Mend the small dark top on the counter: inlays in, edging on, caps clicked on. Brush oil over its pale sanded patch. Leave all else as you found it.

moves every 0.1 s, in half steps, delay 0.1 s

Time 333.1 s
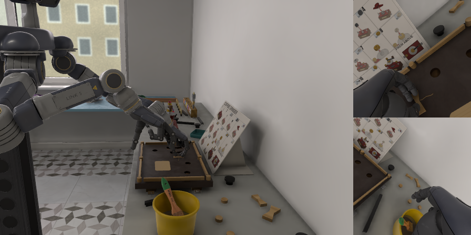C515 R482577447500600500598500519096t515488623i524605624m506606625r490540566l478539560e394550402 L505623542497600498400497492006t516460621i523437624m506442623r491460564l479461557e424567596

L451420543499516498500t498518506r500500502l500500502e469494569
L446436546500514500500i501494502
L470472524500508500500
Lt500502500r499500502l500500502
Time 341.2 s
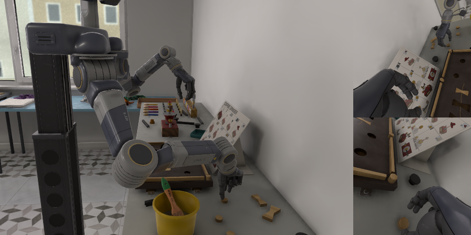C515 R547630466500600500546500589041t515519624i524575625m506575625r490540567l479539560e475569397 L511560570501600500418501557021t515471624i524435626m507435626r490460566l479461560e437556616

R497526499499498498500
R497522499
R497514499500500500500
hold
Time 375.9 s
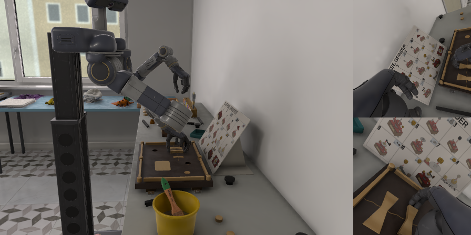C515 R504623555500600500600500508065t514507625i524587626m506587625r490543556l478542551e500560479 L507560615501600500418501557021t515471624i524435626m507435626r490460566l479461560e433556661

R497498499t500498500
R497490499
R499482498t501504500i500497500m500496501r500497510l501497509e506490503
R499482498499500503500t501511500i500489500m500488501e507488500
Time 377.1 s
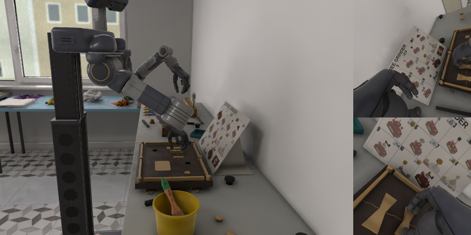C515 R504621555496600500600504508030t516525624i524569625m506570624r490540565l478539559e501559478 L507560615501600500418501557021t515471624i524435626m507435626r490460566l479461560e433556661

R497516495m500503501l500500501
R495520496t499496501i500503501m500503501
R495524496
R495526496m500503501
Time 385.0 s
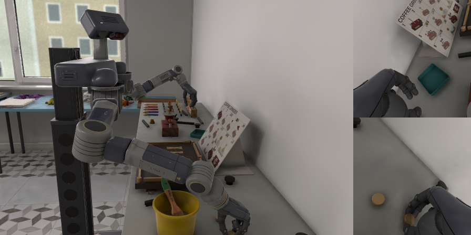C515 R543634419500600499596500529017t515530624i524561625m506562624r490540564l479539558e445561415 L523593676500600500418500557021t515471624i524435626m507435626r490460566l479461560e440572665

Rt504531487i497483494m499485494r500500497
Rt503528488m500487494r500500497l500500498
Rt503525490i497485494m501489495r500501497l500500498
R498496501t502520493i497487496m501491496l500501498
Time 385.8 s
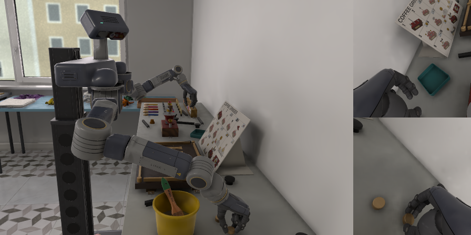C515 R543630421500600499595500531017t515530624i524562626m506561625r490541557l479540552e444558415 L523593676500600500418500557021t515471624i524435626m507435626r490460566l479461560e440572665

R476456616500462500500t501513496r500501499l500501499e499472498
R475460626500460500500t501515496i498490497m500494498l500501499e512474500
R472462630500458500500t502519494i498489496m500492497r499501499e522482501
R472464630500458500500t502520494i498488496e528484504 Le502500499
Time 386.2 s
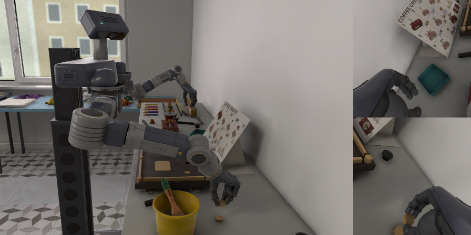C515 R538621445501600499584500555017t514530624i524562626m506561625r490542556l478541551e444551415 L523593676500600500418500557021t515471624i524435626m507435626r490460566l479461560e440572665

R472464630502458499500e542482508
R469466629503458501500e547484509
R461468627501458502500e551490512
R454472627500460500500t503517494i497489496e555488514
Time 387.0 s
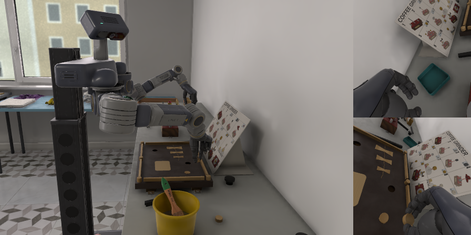C515 R519609504501600500532500595017t514530624i524561626m506561625r490543556l478542551e467543421 L523593676500600500418500557021t515471624i524435626m507435626r490460566l479461560e440572665

R414498606502464499500t503520494i498488496m500492497e569492538 L499498498
R412498607502464499500e580488553
R412500607501464502500t502519494e590492566
R414500606501464502500t502518494i498489496e594494581
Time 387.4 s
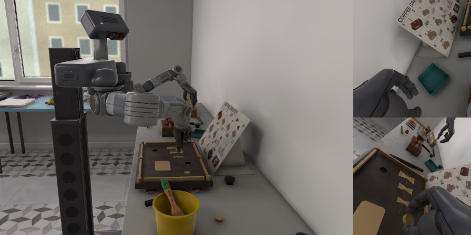C515 R503608526501600500508500600017t514530624i524561626m506561625r490543556l478542551e479541428 L523593676500600500418500557021t515471624i524435626m507435626r490460566l479461560e440572665

R413502605502464499500t502517495m500493497e592494597
R414508602502464499500t502516495e587500612
R424528591501468502500e574516619
R437546574501476502500i498490497
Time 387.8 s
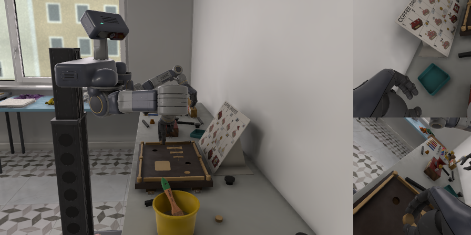C515 R485609549501600500480500598017t514530624i524561625m506561625r490543556l478542551e499539450 L523593676500600500418500557021t515471624i524435626m507435626r490460566l479461560e440572665

R462552541502486499500
R487544513
R499524498
R500508496
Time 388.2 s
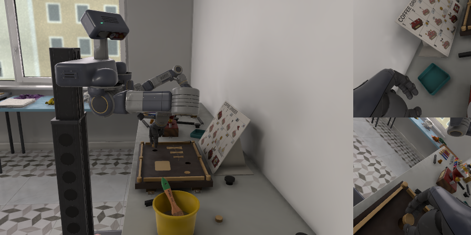C515 R477620560500600500468500595017t514530624i524561626m506561625r490543556l478542551e508545465 L523593676500600500418500557021t515471624i524435626m507435626r490460566l479461560e440572665

hold
hold
R499502498501500502500
R501506497
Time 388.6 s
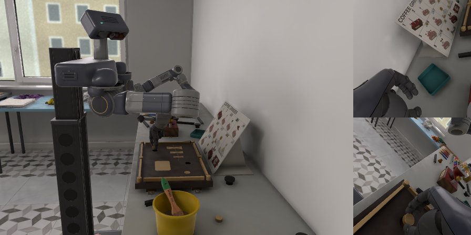C515 R477621560500600500469500595017t514530624i524561626m506561625r490543556l478542551e508546465 L523593676500600500418500557021t515471624i524435626m507435626r490460566l479461560e440572665

R501508497
R499508498
R499508498
R499508498
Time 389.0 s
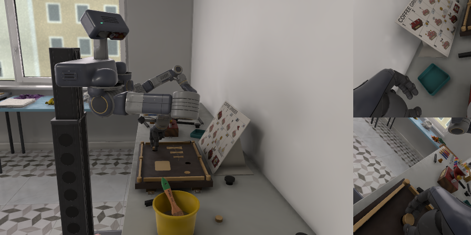C515 R477623560500600501469499595017t514530624i524561626m506561625r490543556l478542551e508548465 L523593676500600500418500557021t515471624i524435626m507435626r490460566l479461560e440572665

R498506497t502515496m501494498
R496504498
R498504497
Rt502515496
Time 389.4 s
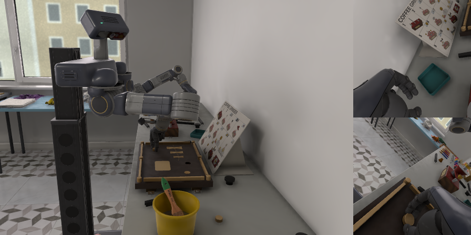C515 R477624560500600501469499595017t514529624i524561626m507561625r490543556l478542551e508548465 L523593676500600500418500557021t515471624i524435626m507435626r490460566l479461560e440572665

Rt502514496i498491497m500495498
hold
Rt502510498i498493498m500496499
R499500498t501503499i499498499m500499499
Rt500499500i500501500m500501500
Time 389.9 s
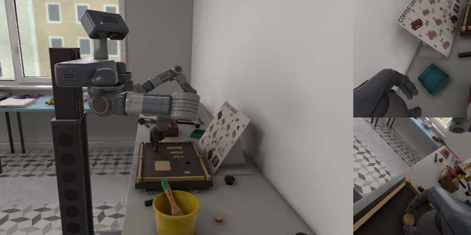C515 R477624560500600500469499595018t514529624i524562626m507562626r490543556l478542551e508548465 L523593676500600500418500557021t515471624i524435626m507435626r490460566l479461560e440572665

R497498499t500498500i500502500m500502500
R497498499t500497500i500503500m500503500
Rt500496500i500505500m500505500
Rt500496500i500506500m500506500r500497503l500499501
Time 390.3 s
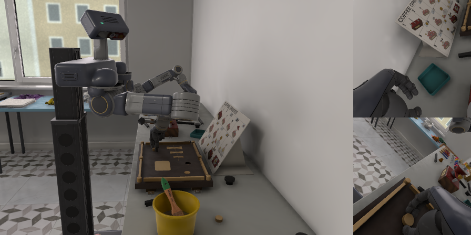C515 R477624560500600500469499595025t514525624i524566626m507566625r490543556l478542551e508548465 L523593676500600500418500557021t515471624i524435626m507435626r490460566l479461560e440572665

Rt500499500m500504500r500498506l501498505
Rt501500500l501499504
Rr500500503l500500504
R499498498i500499500r500500502l500499504
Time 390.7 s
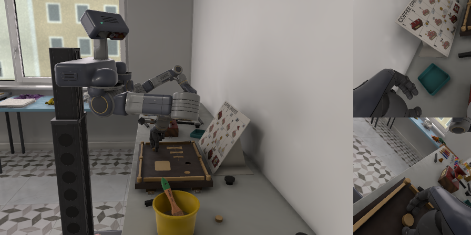C515 R477624560500600501469499595031t515524624i524570626m507570626r490540562l478540555e508548465 L523593676500600500418500557021t515471624i524435626m507435626r490460566l479461560e440572665

R499490498r500500502e499492503
R499484498t500504501i500494500m500495500r500500504l501499503e500488496
R497482499t500504501i500493500e499492498
R497486502t500505500i500493500m500494500e501492502
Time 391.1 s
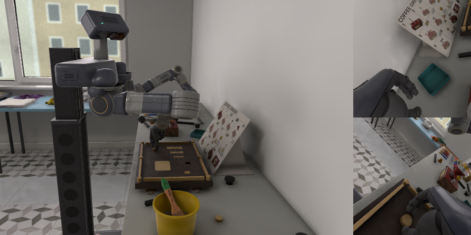C515 R477621560500600501469499595026t515526625i524566626m507567626r490540565l478539559e508547465 L523593676500600500418500557021t515471624i524435626m507435626r490460566l479461560e440572665

R497492502t500507500i500493500m500494500
Ri500493500m500494500
Rt500506500i500493500m500494500
Rt500506499i499493499m500494499
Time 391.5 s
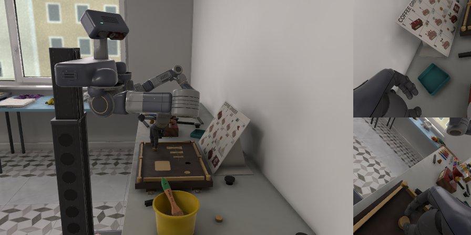C515 R477620561500600501469499595009t515534625i524556626m507559626r490540566l479539560e508546465 L523593676500600500418500557021t515471624i524435626m507435626r490460566l479461560e440572665

Rt500506499i499494499m500494499
Rt500505500m500495500
R499500498t500504500m500496500
R499502498t500504500
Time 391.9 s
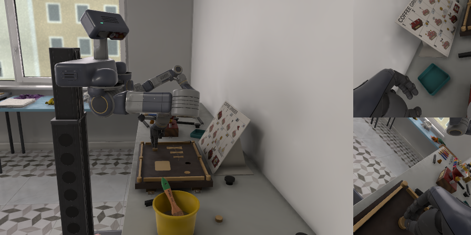C515 R477620561500600501469499595000t515540625i523551625m507552625r490540566l479539560e508546465 L523593676500600500418500557021t515471624i524435626m507435626r490460566l479461560e440572665

R499506498t500504498i500498499m499498499l500500499
R496508498t500507498i499496499m499497499r500500497l500500498
R496510498t500504498i500497499m500498499l501500497
R498514497t500504499r500500497
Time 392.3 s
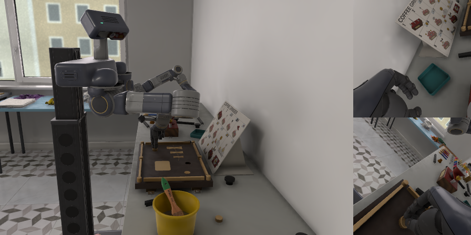C515 R477622561500600501469499595000t515541624i524550625m506551625r490540564l479539558e508547466 L523593676500600500418500557021t515471624i524435626m507435626r490460566l479461560e440572665

R500520496t501506498i499497499m500497499r500500497l501501497
R499522494
R500522493r500501497l500501498
R502528492l500501498
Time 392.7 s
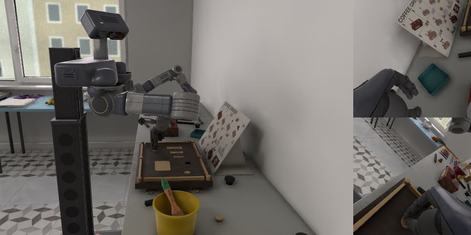C515 R477624560500600502469498595000t515542624i524550625m506550625r490540560l479540555e508549465 L523592676500600500418500557021t515471624i524435626m507435626r490460566l479461560e440572665

R502530492r500501498
R502532492
Re501508506
hold
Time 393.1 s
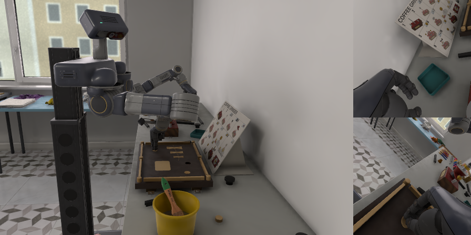C515 R477624561499600502468498595000t515543623i523550625m506550625r490541559l479541553e508548465 L523593676500600500418500557021t515471624i524435626m507435626r490460566l479461560e440572665

hold
hold
R499500498498500501500
R499470498500500500500t501504499m500498499r500501499
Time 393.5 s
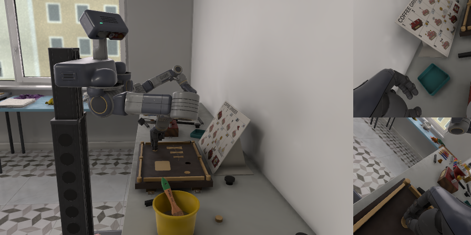C515 R477623560499600501468499595000t515543624i523550625m506550625r490541559l479541553e508548465 L523593676500600500418500557021t515471624i524435626m507435626r490460566l479461560e440572665

R521458460504502500500t500498500i500504500m500504500r500500501l500500501
R545468404502506499500t500486501i502516501m500516501r500498503l501499504e441494377
R556482379500508500500t500477501i501520501m501522501r500499506l500499503e420502364
R556490379500508500500i500520500m500519500e408510380
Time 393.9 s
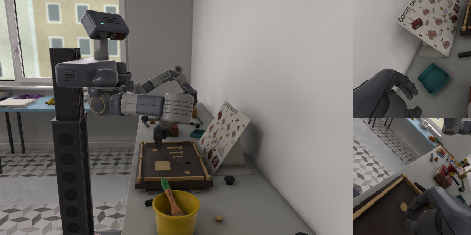C515 R485617544499600502472498596019t515530625i525564626m507565626r490540562l479540556e497547444 L523592676500600500418500557021t515471624i524435626m507435626r490460566l479461560e440572665

R558494385500506500500t500489500i499511499r500501503l500500502e404520401
R559496387499508498500r500500502e405522417
R559496384497510499500e408514434
R558496382498512501500t500499500l500500501e414508449
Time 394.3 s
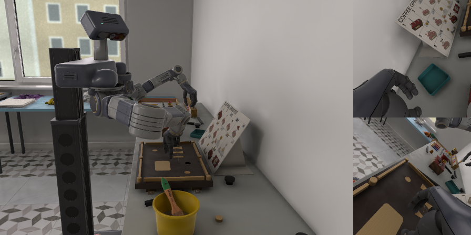C515 R498616519500600502478498598041t515519625i524575625m506575625r490540566l478540558e475551425 L523592676500600500418500557021t515471624i524435626m507435626r490460566l479461560e440571665

R558498382500520500500l500500501e419508462
R559498384498528501500e425498467
R558498385497538499500e430494476
R558498385497548499500l501499501e433494481
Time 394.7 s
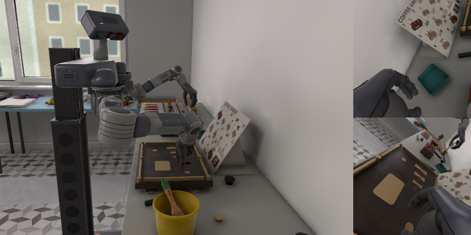C515 R509615497499600503495497600041t515519625i524575625m506575625r490540566l478540559e461552418 L523593676500600500418500557021t515471624i524435626m507435626r490460566l479461560e440572665

R558500385498558501500e438494485
R558500385498564501500e448490491
R558500385498566501500e456488493
R558500385498568501500e468484498
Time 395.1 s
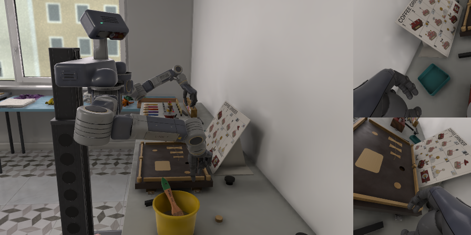C515 R521615471500600502539499592041t515519625i524575625m506575625r490540566l479539560e447550415 L523592676500600500418500557021t515471624i524435626m507435626r490460566l479461560e440572665

R558504385497568499500e478480499
R556510390497566499500e493488500
R548526404498558501500e507496500
R536546423500546500500e514510501
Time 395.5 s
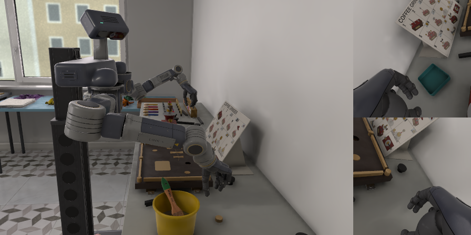C515 R535618444499600501582500558041t515519625i524575625m506575625r490540566l479539560e442547414 L523592676500600500418500557021t515471624i524435626m507435626r490460566l479461560e440571665

R521548457499526498500
R506540487497510499500
R498524501
R498506504
